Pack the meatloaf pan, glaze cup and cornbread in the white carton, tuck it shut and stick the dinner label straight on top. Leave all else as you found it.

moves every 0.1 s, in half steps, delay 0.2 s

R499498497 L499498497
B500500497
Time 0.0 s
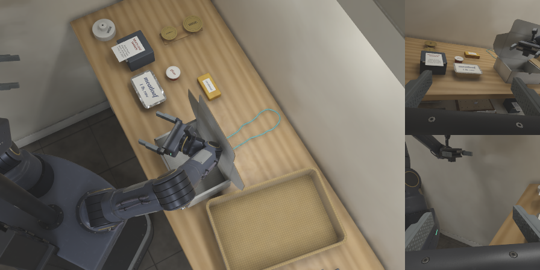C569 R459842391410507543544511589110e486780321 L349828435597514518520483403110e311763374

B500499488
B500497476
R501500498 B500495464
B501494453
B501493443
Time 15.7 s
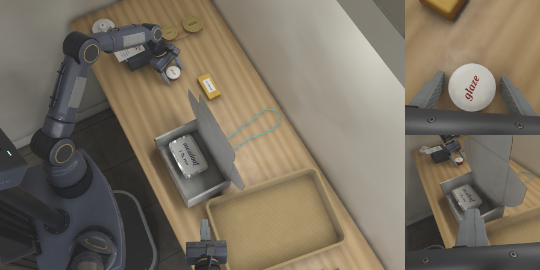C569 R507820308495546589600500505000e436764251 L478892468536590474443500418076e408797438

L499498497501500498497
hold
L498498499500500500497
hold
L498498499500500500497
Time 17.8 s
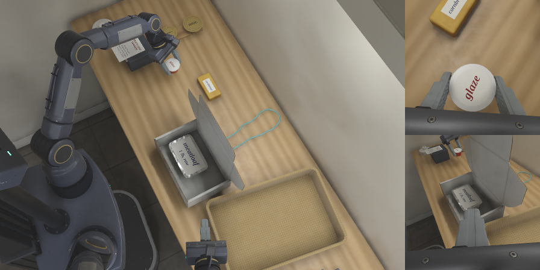C569 R507820308495546589600500505000e436764251 L478872466536590474442500418057e405787432

L497490368500514500500
L496494364500514500500
L497496368500514500500
L499496367500516500500
L508496366498516499500
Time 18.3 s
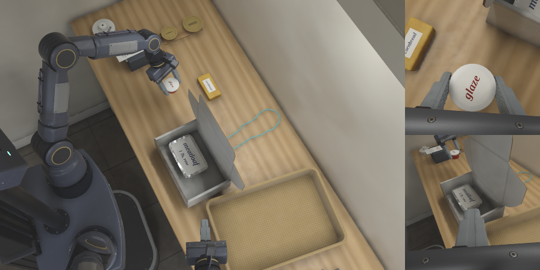C569 R507820308495546589600500505000e436764251 L478865436533590471434500425057e398775421

L517496366498516499500
L527496374500514500500
L537496375500514500500
L546498378500516500500
L553498383500516500500
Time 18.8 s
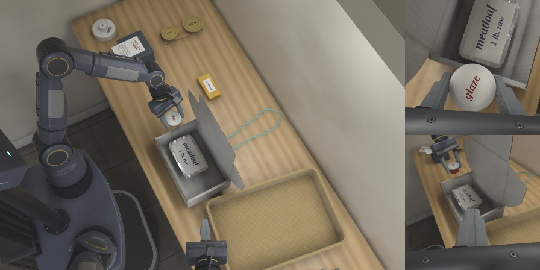C569 R507820308495546589600500505000e436764251 L482864402529590467424500435057e399770413

L561498383498514499500e571518477
L562498388498514499500
L561498392500514500500
L555496398500512500500
L543498421499510497500
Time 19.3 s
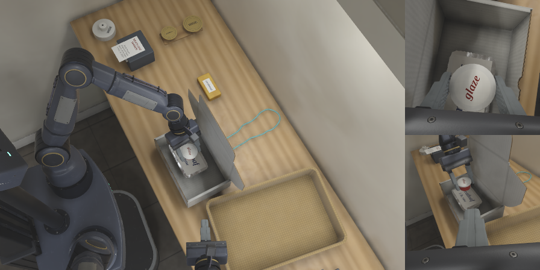C569 R507820308495545589600500505000e436764251 L497864371524590463416500446057e416773406

L528498448499506497500
L513498475
L502496492500502500500
hold
hold
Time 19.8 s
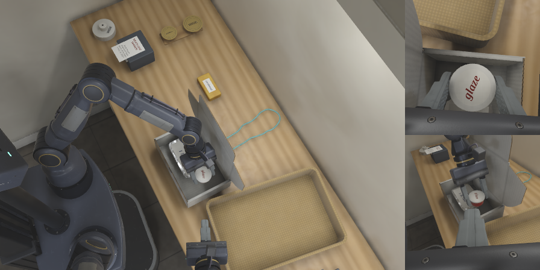C569 R507820307495545589600500505000e436764251 L508864352521590461412500452057e428777397

hold
hold
hold
L496500505
hold
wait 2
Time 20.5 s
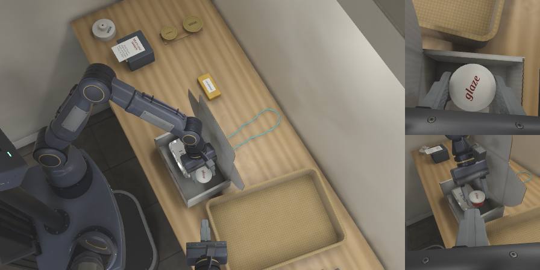C569 R507820307495545589600500505000e436764251 L508864353521590461412500453057e428777397

L498514499
L498532499
L496556501
L496568501
L497576501
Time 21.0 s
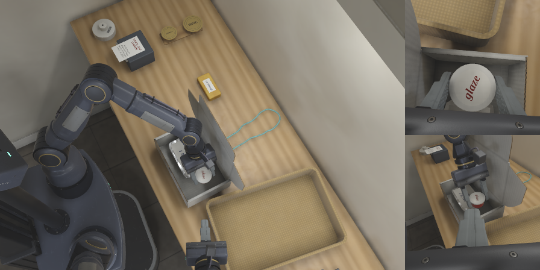C569 R507820307495545589600500505000e436764251 L508868353521590461412500453057e430778398

L497570501e532534511
L497556501
L497538501
L497528501
L497520501500500500521
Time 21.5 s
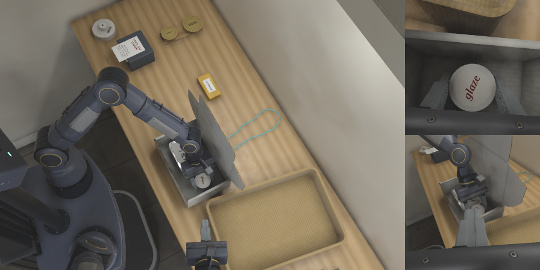C569 R507820307495545589600500505000e436764251 L508884353520590461412500453057e437786399

L496512499
L498504499
hold
hold
hold
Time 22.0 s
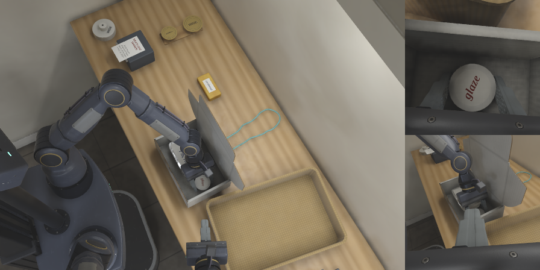C569 R507820307495545589600500505000e436764251 L508891353520590461412500453057e440788399

L497498501
hold
hold
L497480501
L497456501
L498424499
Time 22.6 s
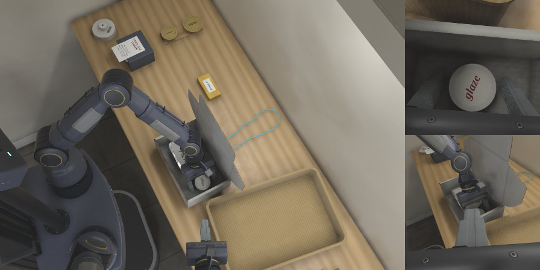C569 R507820307495545589600500505000e436764251 L508891353520590461412499453078e440788399

L497402501501500498504
L492396510
L483410526
L468442553
L454470577497498501500e445482545
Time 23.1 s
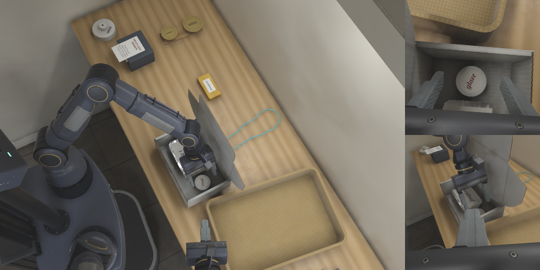C569 R507820307495545589600500505000e436764251 L507869354521590461412501453082e430779398

L443490597e440488554
L438500606e437490551
L438504606
L438504606500500500500
L437504608
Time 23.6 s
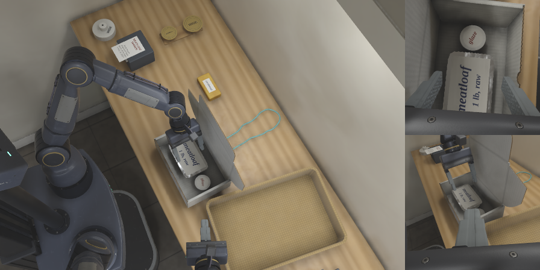C569 R507820308495545589600500505000e436764251 L494864377522589461412500452082e414774408

L437504610500498500500
L442506612
L452506613
L476506618500500500500
L503506619498498499500
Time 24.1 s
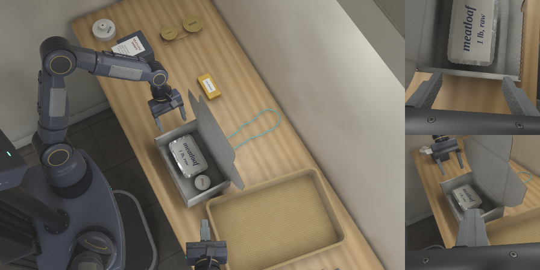C569 R507820308495545589600500505000e436764251 L478865405522589461413500451082e400772416

L537506611
L563506603e560560547
L583504586e572570543
L594504579
L591504568501498498500
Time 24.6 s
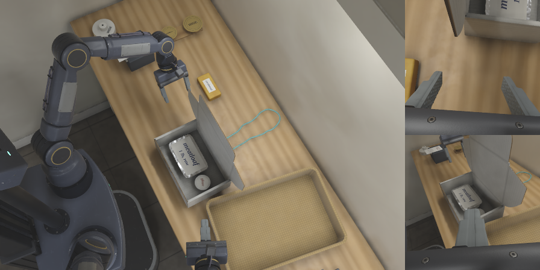C569 R507820308495545589600500505000e436764251 L483866432523589460413500451082e406781425

L586504560
L563502544
L542500526
L520496511
hold
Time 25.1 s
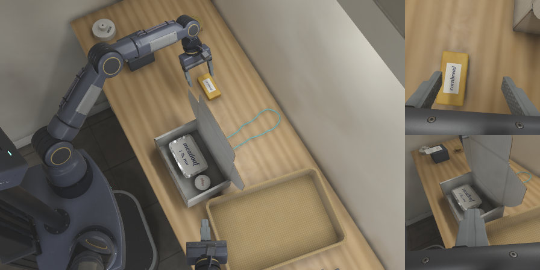C569 R507820308495546589600500505000e436764251 L506868451523588459413500450082e426803432

L498498499
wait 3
L499498497
hold
L499498497
hold
hold
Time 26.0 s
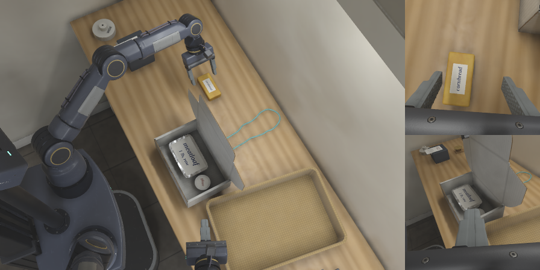C569 R507820308495545589600500505000e436764251 L507868452523589460414500450082e429806432

L514512502500502500500
L528528505500504500500
L528558503500506500500
L520576502
L510578501
L502566501500500500497
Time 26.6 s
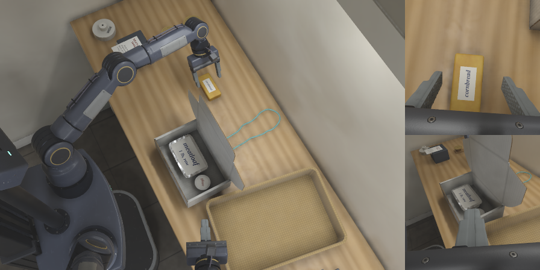C569 R507820308495546589600500505000e436764251 L513876453522589459412500452082e435815431

L498550499
L496538499
L498520499
L496506499500500500497
hold
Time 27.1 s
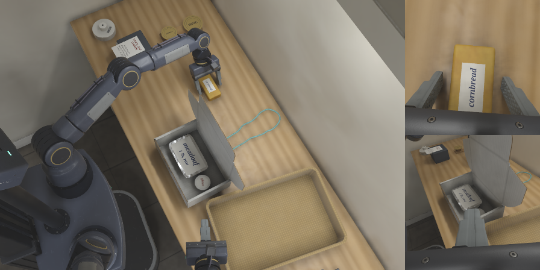C569 R507820308495545589600500505000e436764251 L514891453522588459412500453079e438825432

L499498497500500500497
L499498497
L499498497500500500497
hold
L496498499500500500497
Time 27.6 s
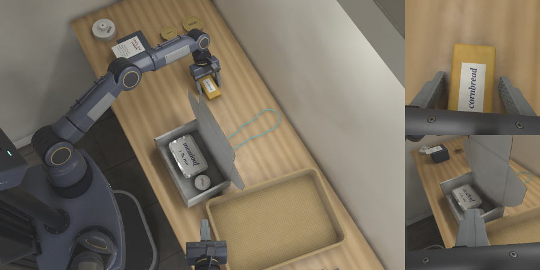C569 R507820308495545589600500505000e436764251 L514891453522588459412500453071e438826432

hold
L498498499500500500497
hold
L498500499500500500497
hold
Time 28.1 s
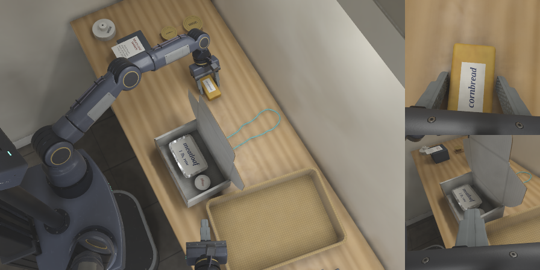C569 R507820308495545589600500505000e436764251 L514891453522588459412500453065e438825432

L496498499501500498497
hold
L499498497500500500497
hold
L498498499500500500497
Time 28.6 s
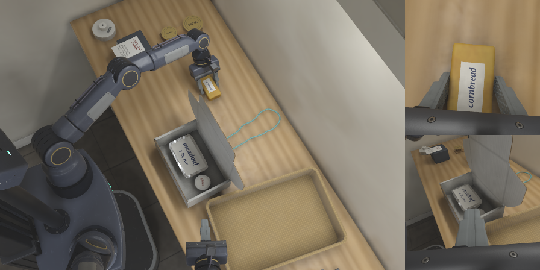C569 R507820308495545589600500505000e436764251 L514891453522588459412500453056e438825432

hold
hold
L495486496
L492466493
L487436489
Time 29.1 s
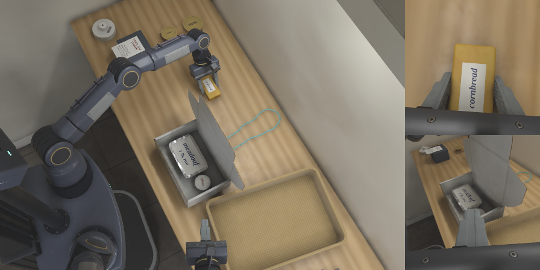C569 R507820308495545589600500505000e436764251 L514891453522588459412500453055e438825432

L480408485
L461398483
L437404486
L411430490
L389460493
